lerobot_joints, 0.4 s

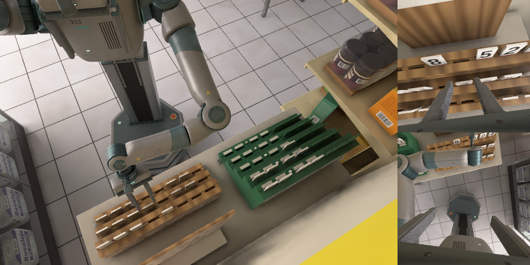R joints 134 10 -80 101 -44 96 -82, 359 52 643, 0 0 -100, 0 -100 0, 128. L joints 67 20 -83 99 43 -95 96, 665 72 154, 41 15 -90, 35 -94 0, 51. Torso joints 828. Base. Camera 867 236 1150, -42 7 -90, 14 99 1
{"right_j1.pos": 133.5, "right_j2.pos": 9.7, "right_j3.pos": -79.7, "right_j4.pos": 100.9, "right_j5.pos": -44.3, "right_j6.pos": 96.4, "right_j7.pos": -82.0, "right_grip.pos": 100, "left_j1.pos": 67.5, "left_j2.pos": 20.0, "left_j3.pos": -83.2, "left_j4.pos": 99.2, "left_j5.pos": 43.3, "left_j6.pos": -95.2, "left_j7.pos": 96.2, "left_grip.pos": 40, "t1.pos": 828.2, "forward.pos": 0.0, "left.pos": 0.0, "turn_left.pos": 0.0}

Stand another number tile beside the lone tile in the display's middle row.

{"right_j1.pos": 133.5, "right_j2.pos": 9.7, "right_j3.pos": -79.7, "right_j4.pos": 100.9, "right_j5.pos": -44.3, "right_j6.pos": 96.4, "right_j7.pos": -82.1, "right_grip.pos": 100, "left_j1.pos": 66.4, "left_j2.pos": 19.9, "left_j3.pos": -83.8, "left_j4.pos": 97.0, "left_j5.pos": 42.0, "left_j6.pos": -93.1, "left_j7.pos": 95.3, "left_grip.pos": 40, "t1.pos": 828.2, "forward.pos": 0.0, "left.pos": -0.1, "turn_left.pos": 0.0}
